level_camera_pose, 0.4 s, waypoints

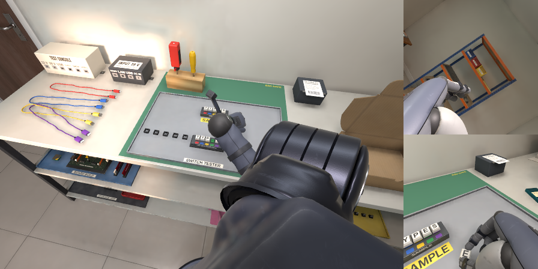R 100 568 526, -23 84 49, 91 0 42, 4, tips 15 33 125, 16 59 126, 7 43 69, -10 41 61, -21 40 55. L -600 84 15, -61 -13 78, 79 3 62, 96, tips 15 12 123, 21 -106 124, 4 -106 125, -13 -107 122, -28 -104 102. Base. Head -52 50. Camera 1479, 0 77 64, 100 0 0
R525642382477584549591500542004t500500500i500500500m500500500r500500500l500500500 L350521254439487578579503562096t500500500i500500500m500500500r500500500l500500500 B500500500 E500500

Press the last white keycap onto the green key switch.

R518641374456584531558500581000t501506498i501494499l500500499
